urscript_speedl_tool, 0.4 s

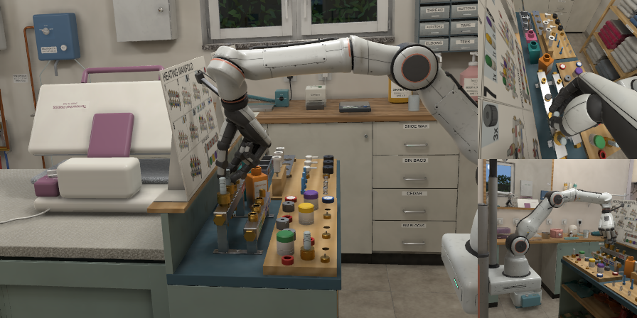R -50 395 1403, -41 91 -3, 72 34 61, 10, tips 20 50 177, 34 77 178, 9 85 179, -14 59 83, -31 58 75. Base. Camera 1435, -1 25 97, 100 5 0

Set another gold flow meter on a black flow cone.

speedl(in_tool([-0.004, 0.000, 0.000, -0.19, 0.31, 0.80]), a=5)
rq_move(255)
set_thumb([-0.001, 0.007, -0.003])
set_index([-0.002, -0.003, -0.001])
set_middle([0.000, -0.003, -0.002])
set_ring([0.001, 0.003, -0.007])
set_little([-0.002, 0.003, -0.004])
set_base([0.000, 0.000, 0.000])
